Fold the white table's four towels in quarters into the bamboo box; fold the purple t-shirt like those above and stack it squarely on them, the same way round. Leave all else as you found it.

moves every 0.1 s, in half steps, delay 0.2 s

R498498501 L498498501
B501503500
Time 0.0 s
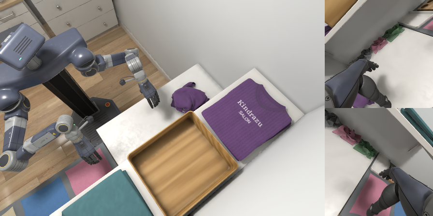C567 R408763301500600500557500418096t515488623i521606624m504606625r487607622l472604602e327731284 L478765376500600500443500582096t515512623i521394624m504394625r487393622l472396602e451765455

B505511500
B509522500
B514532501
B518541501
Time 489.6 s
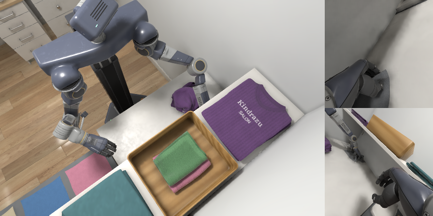C567 R434746302532594489588466468030t515524624i521569626m504569625r487570622l473572609e367770347 L564813312500600496497504600007t516460622i521440624m504437625r487438622l473439609e548730408

Lt501488496i500508498m501506498r501505500
Lm500506498l500502500
Lt501486495i499508497m500506498r500505499
Lr500505498l500502500
hold
Lm500506498
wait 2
L494496501498498500500
L486490499
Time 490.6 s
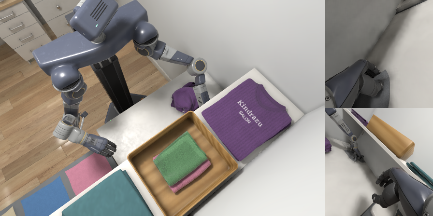C567 R434746302532594489588466468030t515524624i521569626m504569625r487570622l473572609e367770347 L564813312500600496497504600005t516461622i521441624m504439625r487441622l472442609e548730408

L472480497496496499500
L461470492492492498500t501486494i500509497
L453468491492492500500e514438487
L449472490492492500500e507428471
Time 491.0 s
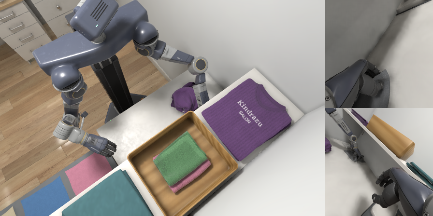C567 R434746302532594489588466468030t515524624i521569626m504569625r487570622l473572609e367770347 L560810311501600494495506600005t516460622i521441624m504439625r487443621l472442609e551724409

L449476490494494501500m501507497l500501500e500444465
L449480491494496501500e500482492
L450484492496496501500e500532516
L447484489494494501500e497562530
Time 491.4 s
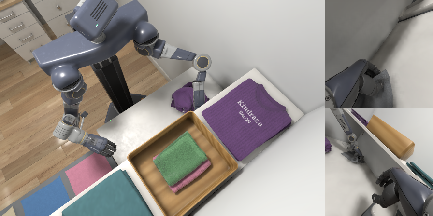C567 R434746302532594489588466468030t515524624i521569626m504569625r487570622l473572609e367770347 L550805308502599489490512599005t516460622i521441624m504439625r487443621l472442609e552713404

L439482487492492500500e490568522
L434478482492494498500
L435478480492494498500
L435480478494494499500t501486495
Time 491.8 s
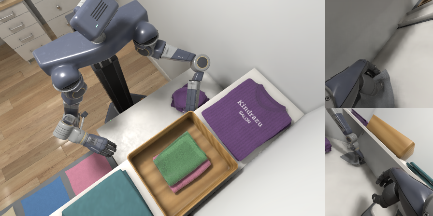C567 R434746302532594489588466468030t515524624i521569626m504569625r487570622l473572609e367770347 L536801305502599483486517598005t516460622i521441624m504439625r487443621l472443609e550726409

L435482478494494499500
L435482478494494499500e476532471
L435480478496494499500e476522465
L436480476496494499500e473520460
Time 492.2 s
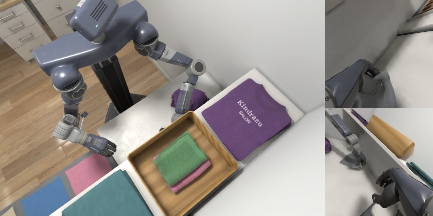C567 R434746302532594489588466468030t515524624i521569626m504569625r487570622l473572609e367770347 L524797300504598479482521596005t516460622i521441624m504439625r487443621l472443609e546734407

L436482474496494499500t501486494e471518458
L442482476496494499500e472512456
L449484479496494499500e475508461
L463488485
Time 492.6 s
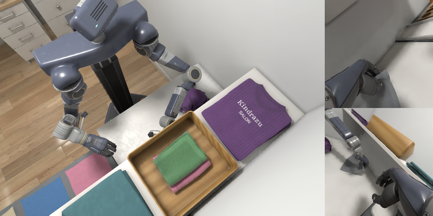C567 R434746302532594489588466468030t515524624i521569626m504569625r487570622l473572609e367770347 L510793294505597477478524595005t516460622i521441624m504439626r487443621l472443609e541739399

L476492490498498500500
L489494495
L496498501
hold
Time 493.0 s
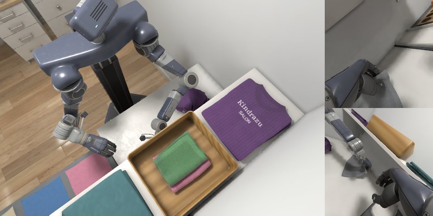C567 R434746302532594489588466468030t515524624i521569626m504569625r487570622l473572609e367770347 L501790289507597475475526593005t516460622i521441624m504438626r487443621l472443609e536740392

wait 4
L501500502
hold
L501498502
hold
hold
hold
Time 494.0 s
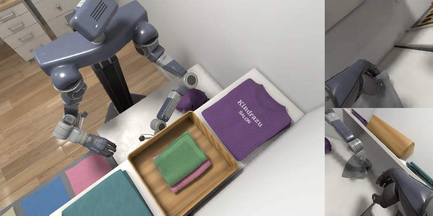C567 R434746302532594489588466468030t515524624i521569626m504569625r487570622l473572609e367770347 L501790289506597475475526593005t516460622i521441624m504438626r487443621l472443609e536740392

hold
B496500500
B487498500
B475496500
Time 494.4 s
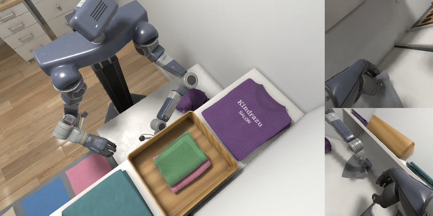C567 R434746302532594489588466468030t515524624i521569626m504569625r487570622l473572609e366770347 L501790289506597475475526593005t516460622i521441624m504438626r487443621l472443609e536740392

B464495500
L494494509 B454494500
B446493501
B441492501
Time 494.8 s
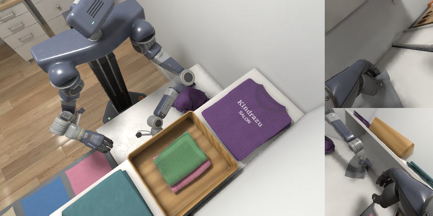C567 R427746309532594489589467468030t515524624i521569626m504569625r487570622l473572609e360770354 L495791296506597475475525593005t516460622i521441624m504438626r487443621l472443609e529740399

B439492500
B439492500
B441492500
B446493500
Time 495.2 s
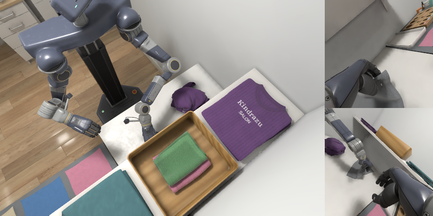C567 R407746331532594489588466468030t515524624i521569626m504569625r487570622l473572609e338770378 L475790318507597475475526593005t516460622i521441624m504438626r487443621l472443609e507740424

B453494500
B463495501
B474497501
B486498500
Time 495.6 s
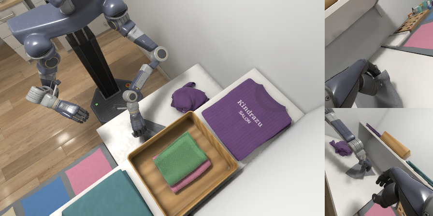C567 R391746348532594488588466468030t515524624i521569626m504569625r487570622l473572609e323770394 L459790336507597475475526593005t516460622i521441624m504438626r487443621l472443609e493740440

hold
hold
hold
hold
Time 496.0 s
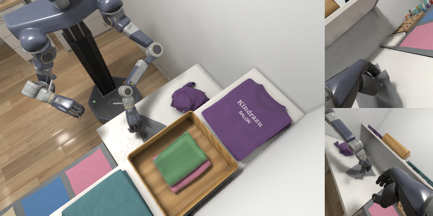C567 R388746352532594489588466468030t515524624i521569626m504569625r487570622l473572609e321770396 L456790340507597475475526593005t516460622i521441624m504438626r487443621l472443609e490740442

hold
hold
hold
hold
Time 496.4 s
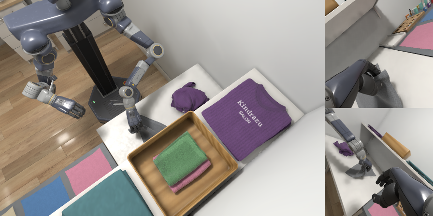C567 R388746352532594489588466468030t515524624i521569626m504569625r487570622l473572609e321770397 L456790339507597475475526593005t516460622i521441624m504438626r487443621l472443609e490740442

hold
hold
hold
L501490504
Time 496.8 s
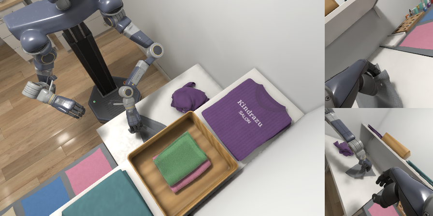C567 R388746352532594489589466468030t515524624i521569626m504569625r487570622l473572609e321770397 L456791339507597475475526593005t516460622i521441624m504438626r487443621l472443609e490740442

L505480505500498500500
L509462506500496500500
L513446507502494500500
L514434510502494500500e517466496
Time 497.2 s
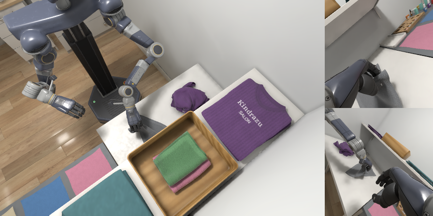C567 R388746352532594489589466468030t515524624i521569626m504569625r487570622l473572609e321770397 L457788340507597475474525593005t516460622i521441624m504438626r487443621l472443609e492739443

L516426512502494500500e519460497
L516422512502492500500e516460494
L514422510502492500500e514460493
L515422508502494500500e512460493
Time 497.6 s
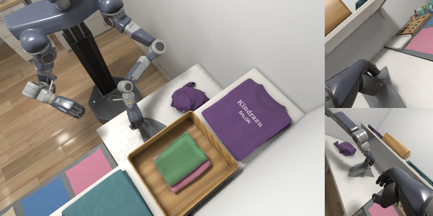C567 R388746352532594489589466468030t515524624i521569626m504569625r487570622l473572609e321770397 L460773342507597477469524592005t515460622i521441624m505438626r487443621l472443609e495731442

L514422510502494500500e510460492
L512424509502492500500i499509497e509458490
L510422509502492500500
L508422508502492500500
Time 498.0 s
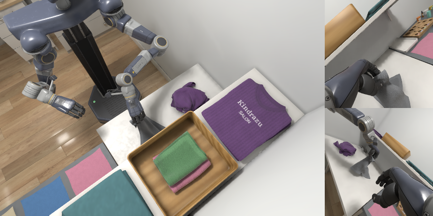C567 R388746352532594489589466468030t515524624i521569626m504569625r487570622l473572609e321770397 L463758343508597479465523591005t515460622i521441624m505438626r487443621l472443609e497724441

L509422506502492500500
L507422506502492500500m500508497e499452485
L505422505502490500500e496448483
L505420505502488500500e491450479
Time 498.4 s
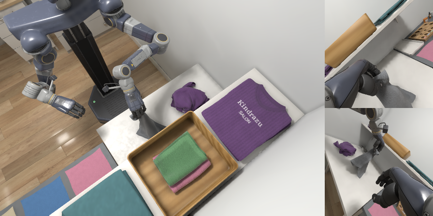C567 R388746352532594489589466468030t515524624i521569626m504569625r487570622l473572609e321770396 L465741345509598480459521589005t515460622i521442625m505439626r487443621l472443609e498715438

L507422506504488501500l500501500e490452481
L505422505504488501500t503485494i500509497e488452483
L505422505502488500500e487452485
L503428505502490500500e487456486
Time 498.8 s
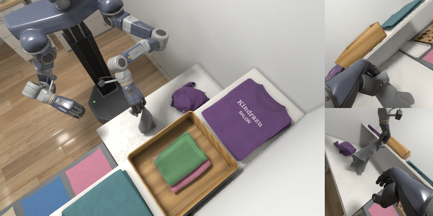C567 R388746352532594489589466468030t515524624i521569626m504569625r487570622l473572609e321770397 L467721346509598484451519585005t514460622i521442624m504439626r487443621l472443609e496701433

L503438505502490500500e485462486
L501458504e486474488
L501476502500496500500i499509497e491482494
L500488502
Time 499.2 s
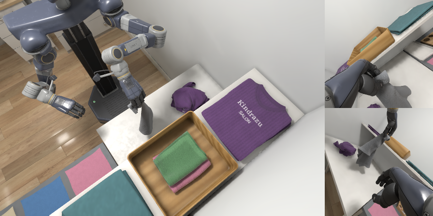C567 R388746352532594489589466468030t515524624i521569626m504569625r487570622l473572609e321770397 L467707346510598486445517581005t514460622i521442625m504439626r487443621l472444609e493693431

Lt503484494
Lm500508497
hold
hold
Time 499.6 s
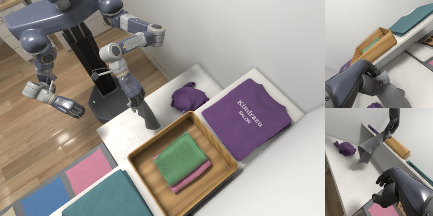C567 R388746352532594489589466468030t515524624i521569626m504569625r487570622l473572609e321770396 L467705346510599486444517581005t514461623i521443625m504439626r487443621l472444609e493692430

Li499509497l500501500
hold
hold
Lm500508497
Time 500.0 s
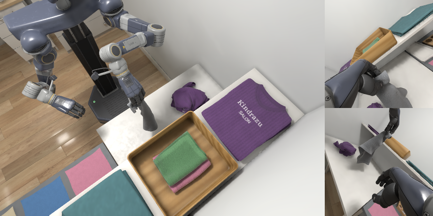C567 R388746352532594489589466468030t515524624i521569626m504569625r487570622l473572609e321770396 L467705346510598486444517581005t514461623i521443625m504439626r487443621l472444609e493692431

Lt503483494
hold
Lt503483493i500510496
Lt503483493m501509497l500501500
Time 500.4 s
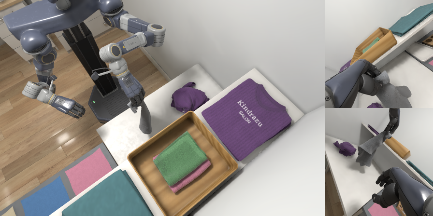C567 R388746352532594489589466468030t515524624i521569626m504569625r487570622l473572609e321770396 L467705346510598486444517581004t514461623i521443625m504439626r487443621l472445609e493692431

hold
hold
Lt503482493
Lm500509496
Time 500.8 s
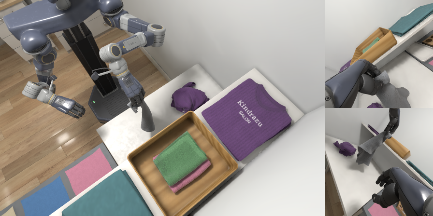C567 R388746352532594489589466468030t515524624i521569626m504569625r487570622l473572609e321770396 L467705346510599486444517581004t514461623i521443625m504440626r487443621l472445609e493692431

hold
hold
hold
hold
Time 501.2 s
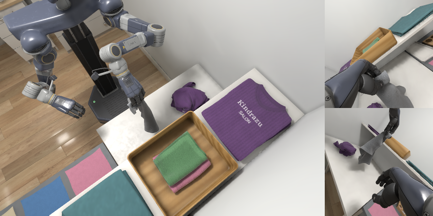C567 R388746352532594489589466468030t515524624i521569626m504569625r487570622l473572609e321770396 L467705346510598486444517581004t514460623i522443625m504440626r487443621l472446609e493692431

hold
hold
hold
hold
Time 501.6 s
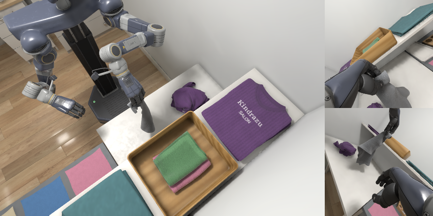C567 R388746352532594489589466468030t515524624i521569626m504569625r487570622l473572609e321770396 L467705346510598486444517581004t514460623i522443625m504440626r487443621l472446609e493692431

hold
hold
hold
hold
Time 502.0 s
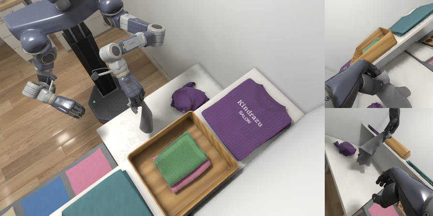C567 R388746352532594489589466468030t515524624i521569626m504569625r487570622l473572609e321770396 L467705346510598486444517581004t514460623i522443625m504440626r487443621l472446609e493692431

hold
hold
hold
hold
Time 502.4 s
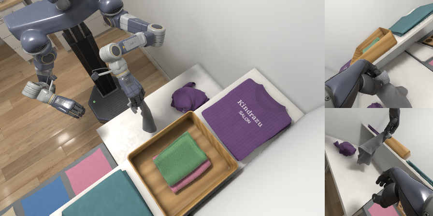C567 R388746352532594489589466468030t515524624i521569626m504569625r487570622l473572609e321770396 L467705346510598486444517581004t514460623i522443625m504440626r487443621l472446609e493692431

hold
hold
hold
hold
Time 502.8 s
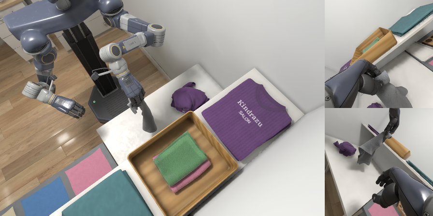C567 R388746352532594489589466468030t515524624i521569626m504569625r487570622l473572609e321770396 L467705346510599486444517581004t515460623i522443625m504440626r487443621l472446609e493692431

hold
hold
hold
hold
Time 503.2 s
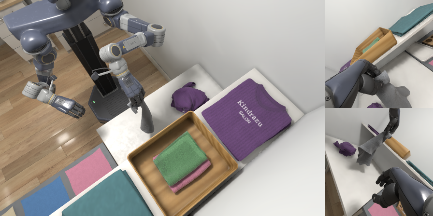C567 R388746352532594489589466468030t515524624i521569626m504569625r487570622l473572609e321770396 L467705346510598486444517581004t515460623i522443625m504440626r487443621l472446609e493692431

hold
hold
hold
hold
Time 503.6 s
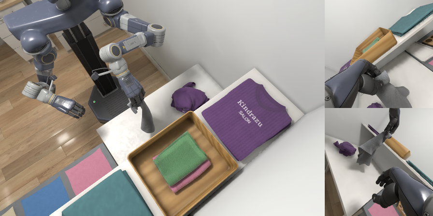C567 R388746352532594489589466468030t515524624i521569626m504569625r487570622l473572609e321770396 L467705346510598486444517581004t514460623i522443625m504440626r487443621l472446609e493692431

hold
hold
hold
hold
